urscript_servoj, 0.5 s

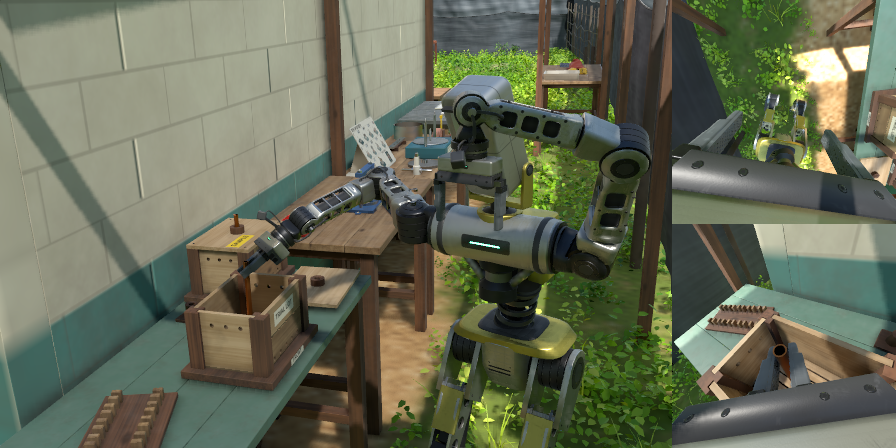R joints 80 134 -90 123 -120 27 39, 292 -605 248, 75 -39 -54, -47 -88 0, 14. L joints 153 19 -110 82 147 -104 59, 334 72 510, 0 0 -100, 0 -100 0, 110. Torso joints 384. Base. Camera 1460 648 906, -74 -59 -30, -61 79 -5
servoj([1.4007, 2.3340, -1.5791, 2.1493, -2.1027, 0.4795, 0.6726]) # right
rq_move(222) # right
servoj([2.6774, 0.3401, -1.9111, 1.4321, 2.5734, -1.8192, 1.0378]) # left
rq_move(0) # left
set_torso([0.384])
set_base([0.000, 0.000, 0.0000])

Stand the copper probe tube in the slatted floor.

servoj([1.4396, 2.3264, -1.6445, 2.1449, -2.1723, 0.4663, 0.7029]) # right
rq_move(255) # right
set_base([0.000, 0.000, -0.0002])
